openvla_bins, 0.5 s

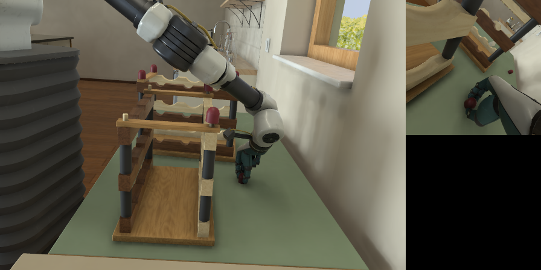R 125 130 1008, -7 95 32, -18 -33 93, 18, tips 15 29 124, 24 63 126, 6 62 125, -10 38 59, -21 40 53. Base. Camera 455, 7 -95 -32

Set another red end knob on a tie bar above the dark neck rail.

143 80 136 124 136 134 9 128 128 128 128 128 128 128 128 128 128 128 128 128 128 128 128 128 128
